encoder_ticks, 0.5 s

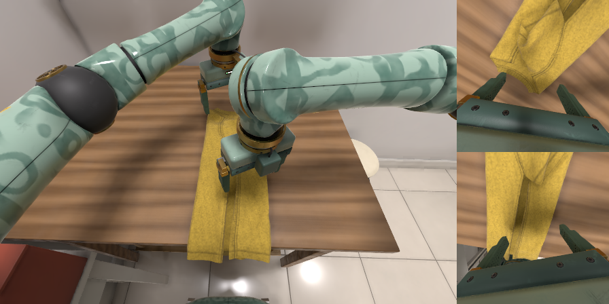R joints 107 23 -88 121 127 -112 111, 416 -47 110, 0 0 -100, 40 -92 0, 104. L joints 100 -1 -73 51 115 -121 -65, 646 7 103, 0 -1 -100, -40 91 -1, 104. Torso joints 159. Base. Head 0 54. Camera 226 0 458, 58 0 -81, 0 -100 0
3264,2306,1045,3426,3488,773,3315,104,3184,2038,1219,2630,3353,671,1308,104,159,0,0,2048,2049,2668

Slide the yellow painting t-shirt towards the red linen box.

3185,2357,1148,3283,3477,670,2924,104,3191,2111,1201,2693,3383,697,1529,104,159,0,0,2048,2049,2668
